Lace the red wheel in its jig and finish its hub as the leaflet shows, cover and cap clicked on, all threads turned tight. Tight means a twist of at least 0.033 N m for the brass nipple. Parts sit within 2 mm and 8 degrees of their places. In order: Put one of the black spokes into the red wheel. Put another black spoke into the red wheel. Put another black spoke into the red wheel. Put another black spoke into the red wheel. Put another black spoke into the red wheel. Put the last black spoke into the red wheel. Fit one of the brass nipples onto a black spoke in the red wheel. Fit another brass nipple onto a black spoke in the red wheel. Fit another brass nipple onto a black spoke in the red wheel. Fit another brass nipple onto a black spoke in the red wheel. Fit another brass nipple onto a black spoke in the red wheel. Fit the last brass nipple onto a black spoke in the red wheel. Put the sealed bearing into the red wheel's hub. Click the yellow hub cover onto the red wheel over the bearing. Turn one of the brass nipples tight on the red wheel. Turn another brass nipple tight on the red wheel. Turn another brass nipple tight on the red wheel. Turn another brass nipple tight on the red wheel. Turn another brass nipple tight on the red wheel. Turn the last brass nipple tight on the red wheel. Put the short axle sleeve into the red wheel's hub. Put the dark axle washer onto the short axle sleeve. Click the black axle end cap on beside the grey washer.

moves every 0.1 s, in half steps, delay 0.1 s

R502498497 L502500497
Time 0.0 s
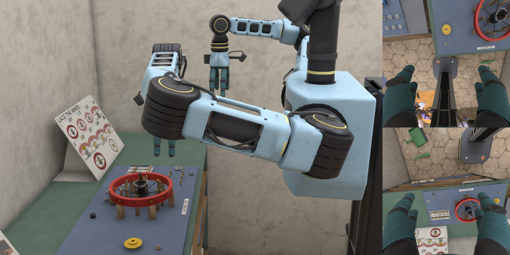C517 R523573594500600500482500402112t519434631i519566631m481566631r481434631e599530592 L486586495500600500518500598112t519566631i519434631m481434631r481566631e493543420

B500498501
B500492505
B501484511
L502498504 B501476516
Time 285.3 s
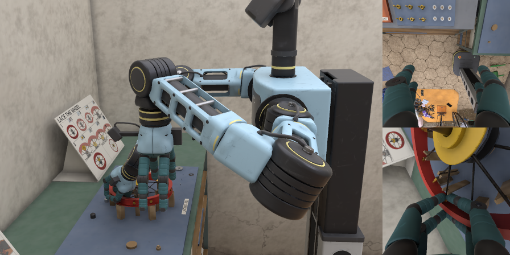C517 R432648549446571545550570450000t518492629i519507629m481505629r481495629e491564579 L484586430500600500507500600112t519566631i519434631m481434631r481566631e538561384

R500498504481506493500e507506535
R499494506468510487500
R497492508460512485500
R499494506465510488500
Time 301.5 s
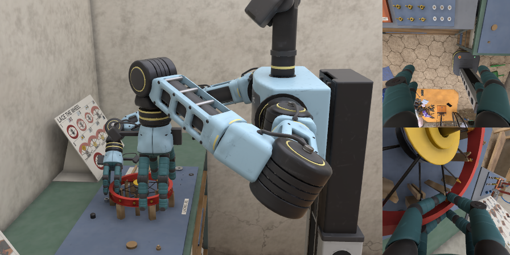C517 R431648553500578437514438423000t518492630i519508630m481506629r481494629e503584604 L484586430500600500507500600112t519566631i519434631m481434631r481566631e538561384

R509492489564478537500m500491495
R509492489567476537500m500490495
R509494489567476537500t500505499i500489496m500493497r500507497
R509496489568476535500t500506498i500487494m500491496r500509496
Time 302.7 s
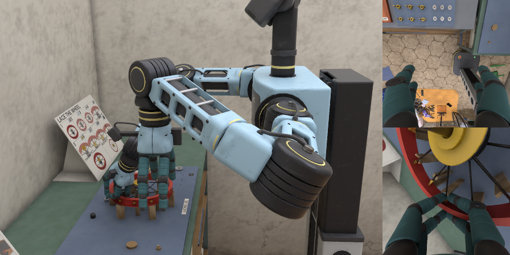C517 R433648549453581536552558438000t519492630i519507630m481505629r481495629e492564586 L484586430500600500507500600112t519566631i519434631m481434631r481566631e538560384

R506502499524494510500
R503500502506500501500
R502498504485506493500t500512494i500480489m500483490r500517490
R501496506470510488500t500513493i500477487m500480488r500519488
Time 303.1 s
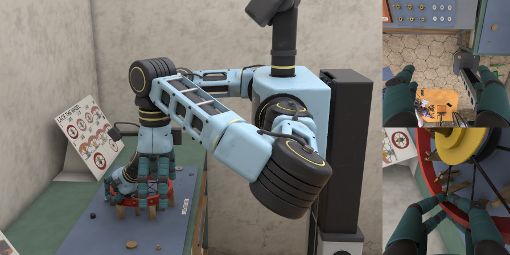C517 R433649549446570546551571452000t519493630i519507630m481505629r481495629e491565580 L484586430500600500507500600112t519566631i519434631m481434631r481566631e538560384

R500492507462512486500t500510495i500483491m500485492r500514492
R500492507463510487500i500482490r500515492
R501494506475508491500t500512494i500480489m500483490r500517490
Rt500514493i500478487m500480488r500520489
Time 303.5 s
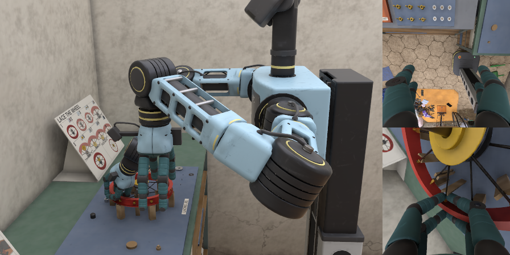C517 R433648549453581536552558437000t519492630i519507630m481505629r481494629e492564587 L484586430500600500507500600112t519566631i519434631m481434631r481566631e538560384

hold
hold
Rt500509496i500486493m500488494r500512494
Rt500501499i500498499m500498499r500502499
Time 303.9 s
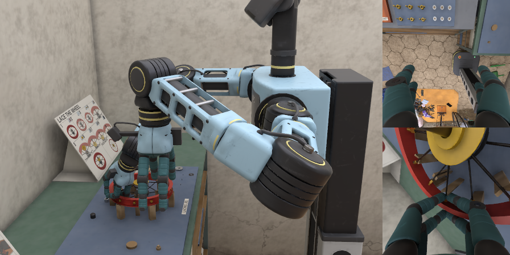C517 R433648549455583532552553433000t519492630i519507630m481505629r481495629e493564589 L484586430500600500507500600112t519566631i519434631m481434631r481566631e538560384

Rt500498500i500502500m500502500r500498500
Rt500498500i500502500m500502500r500498500
hold
hold
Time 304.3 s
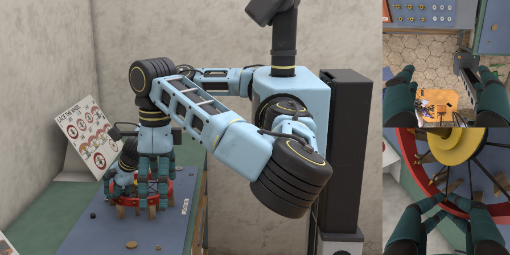C517 R433648549455583532552553433004t519490630i519509631m481507630r481492630e493564589 L484586430500600500507500600112t519566631i519434631m481434631r481566631e538560384

R502498501497500498500
R503492502485504493500
R503488507467510484500t500499500i500501500m500501500r500498500
R500484514441520473500
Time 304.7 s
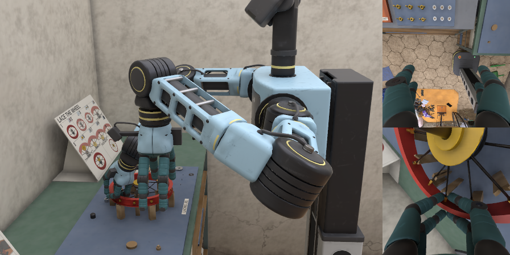C517 R433647549458586529552549430004t519489630i519510630m481508630r481492630e494564592 L484586430500600500507500600112t519566631i519434631m481434631r481566631e538560384

R496486521419528464500i500503500m500503500r500498500
R490490527401536455500t500498501i500503500m500504501r500497501
R487496529392540450500t500499501i500501500m500503501r500498501
R487504529392540447500
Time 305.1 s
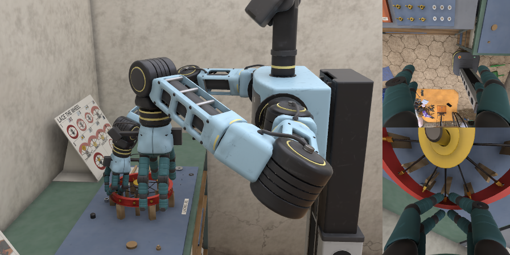C517 R433646551480598490543500410009t519488630i519512631m481511630r481489630e500570605 L484586430500600500507500600112t519566631i519434631m481434631r481566631e538560384

R488510523401536450500
R492514516419528459500r500499500
R495514508441520470500i500501500m500501500
R499510502461512480500
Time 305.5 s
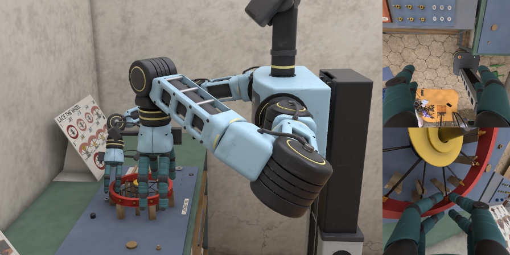C517 R431647554498584446520447417008t519488631i519512631m481512631r481488630e503580606 L484586430500600500507500600112t519566631i519434631m481434631r481566631e538560384

R503508499479508489500t500501500i500499500m500499500r500501500
R503504499489504495500t500503499i500496499m500495499r500504499
hold
R504502500i500496499m500496499
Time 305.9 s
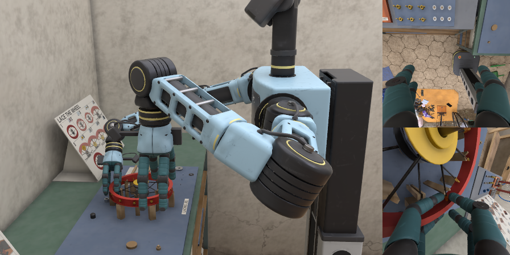C517 R431648554502573431509432428005t519490630i519511630m481510630r481490630e502585602 L484586430500600500507500600112t519566631i519434631m481434631r481566631e538560384

Rt500501500r500502499
Ri500497499
Rr500502500
Rm500499499
